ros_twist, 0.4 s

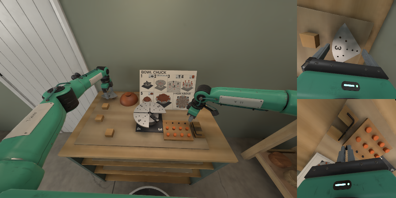R 538 -254 87, 1 0 -100, -78 63 0, 8. L 813 369 60, -1 0 -100, 100 0 -1, 107. Base. Camera 141 3 604, 75 3 -67, 3 -100 0

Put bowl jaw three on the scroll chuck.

right_twist: {linear: {x: 0.000, y: 0.000, z: 0.000}, angular: {x: 0.00, y: 0.00, z: 0.00}}
right_gripper: {position: 0.000}
left_twist: {linear: {x: 0.000, y: -0.001, z: -0.013}, angular: {x: 0.00, y: 0.00, z: 0.00}}
left_gripper: {position: 0.107}
cmd_vel: {linear: {x: 0.000, y: 0.000}, angular: {z: 0.000}}
